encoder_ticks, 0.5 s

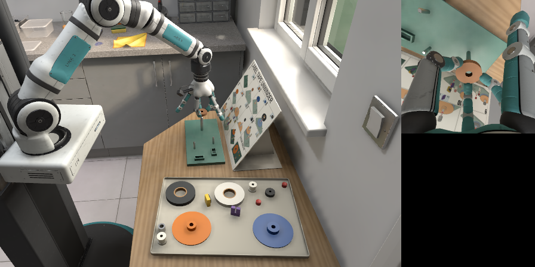R joints -41 40 90 0 50 -33, 512 386 119, 0 -1 -100, 29 96 -1, 42, tips 0 -28 146, 97 -31 142, 18 25 146, -18 24 146, -99 -32 140. Torso joints 651. Base. Camera 590 -693 820, -6 79 -60, 100 6 -2
1587,2506,3068,2044,2619,1678,42,0,-28,146,97,-31,142,18,25,146,-18,24,146,-99,-32,140,651,0,0,2048

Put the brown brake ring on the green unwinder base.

1587,2520,3070,2044,2602,1677,28,0,-17,142,100,-32,140,12,16,143,-10,17,143,-100,-32,140,651,0,0,2048
